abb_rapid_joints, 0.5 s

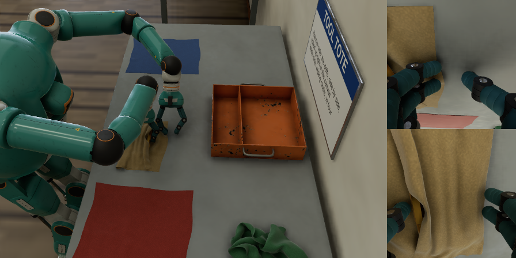R joints 97 33 -77 96 96 -86 -98, 395 7 28, -22 0 -98, -98 0 22, 83, tips 0 -56 145, 12 45 148, -12 44 149. L joints 81 52 -66 94 -84 60 52, 510 48 22, 0 -51 -86, 100 0 0, 22, tips 0 20 145, 12 -19 146, -12 -19 147. Torso joints 441. Base. Camera 633 -927 1022, -3 70 -71, 100 4 0
T_ROB_R: MoveAbsJ [96.9,33.3,-77.1,95.5,95.6,-86.5,-98.2], vmax, fine, tool0;
T_ROB_R: g_MoveTo 83.0;
T_ROB_R: Set_thumb [0.0,-55.8,145.3];
T_ROB_R: Set_index [11.5,45.1,148.5];
T_ROB_R: Set_middle [-11.5,43.6,148.9];
T_ROB_L: MoveAbsJ [81.2,52.4,-66.0,93.9,-83.9,59.9,52.5], vmax, fine, tool0;
T_ROB_L: g_MoveTo 22.4;
T_ROB_L: Set_thumb [0.0,20.2,145.4];
T_ROB_L: Set_index [11.5,-19.2,146.4];
T_ROB_L: Set_middle [-11.5,-19.3,146.8];
Set_torso [440.7];
Set_base [0.0,0.0,0.0];

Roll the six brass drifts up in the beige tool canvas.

T_ROB_R: MoveAbsJ [97.0,33.3,-77.1,95.3,95.6,-86.5,-98.3], vmax, fine, tool0;
T_ROB_R: g_MoveTo 92.4;
T_ROB_R: Set_thumb [0.0,-52.9,145.3];
T_ROB_R: Set_index [11.5,57.0,146.4];
T_ROB_R: Set_middle [-11.5,56.8,146.9];
T_ROB_L: MoveAbsJ [81.0,52.3,-66.2,93.8,-84.3,59.5,52.3], vmax, fine, tool0;
T_ROB_L: g_MoveTo 21.9;
T_ROB_L: Set_thumb [0.0,20.9,145.4];
T_ROB_L: Set_index [11.5,-18.8,147.5];
